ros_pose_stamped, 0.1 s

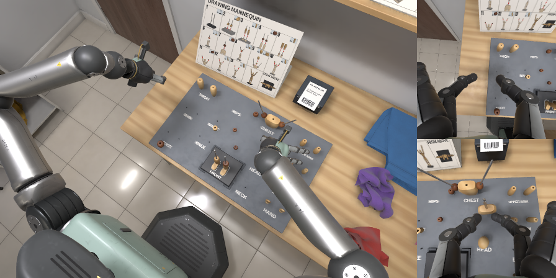R 640 -150 149, 58 3 -82, 4 -100 -1, 17, tips 0 -18 145, 23 102 129, 0 16 146, -23 101 131. L 595 341 264, 49 0 -87, -1 -100 0, 34, tips 0 27 145, 23 -102 129, 0 -25 147, -23 -103 129. Base. Camera 304 -163 1049, 22 25 -94, 55 -83 -9
right_pose: {position: {x: 0.6399, y: -0.1496, z: 0.1491}, orientation: {x: -0.953, y: -0.019, z: -0.302, w: 0.010}}
right_gripper: {position: 0.0167}
right_thumb: {thumb_x: 0.0000, thumb_y: -0.0182, thumb_z: 0.1448}
right_index: {index_x: 0.0230, index_y: 0.1023, index_z: 0.1293}
right_middle: {middle_x: 0.0000, middle_y: 0.0162, middle_z: 0.1463}
right_ring: {ring_x: -0.0230, ring_y: 0.1007, ring_z: 0.1309}
left_pose: {position: {x: 0.5949, y: 0.3408, z: 0.2635}, orientation: {x: -0.967, y: 0.004, z: -0.256, w: 0.001}}
left_gripper: {position: 0.0341}
left_thumb: {thumb_x: 0.0000, thumb_y: 0.0269, thumb_z: 0.1451}
left_index: {index_x: 0.0230, index_y: -0.1023, index_z: 0.1294}
left_middle: {middle_x: 0.0000, middle_y: -0.0249, middle_z: 0.1470}
left_ring: {ring_x: -0.0230, ring_y: -0.1026, ring_z: 0.1293}
base: {forward: 0.0000, left: 0.0000, turn_left: 0.000}

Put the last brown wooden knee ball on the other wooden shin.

right_pose: {position: {x: 0.6444, y: -0.1498, z: 0.1424}, orientation: {x: -0.953, y: -0.026, z: -0.302, w: 0.012}}
right_gripper: {position: 0.0170}
right_thumb: {thumb_x: 0.0000, thumb_y: -0.0191, thumb_z: 0.1447}
right_index: {index_x: 0.0230, index_y: 0.1026, index_z: 0.1290}
right_middle: {middle_x: 0.0000, middle_y: 0.0164, middle_z: 0.1462}
right_ring: {ring_x: -0.0230, ring_y: 0.1035, ring_z: 0.1281}
left_pose: {position: {x: 0.5949, y: 0.3408, z: 0.2637}, orientation: {x: -0.967, y: 0.004, z: -0.256, w: 0.001}}
left_gripper: {position: 0.0343}
left_thumb: {thumb_x: 0.0000, thumb_y: 0.0270, thumb_z: 0.1451}
left_index: {index_x: 0.0230, index_y: -0.1030, index_z: 0.1295}
left_middle: {middle_x: 0.0000, middle_y: -0.0250, middle_z: 0.1470}
left_ring: {ring_x: -0.0230, ring_y: -0.1024, ring_z: 0.1296}
base: {forward: 0.0002, left: 0.0000, turn_left: 0.000}
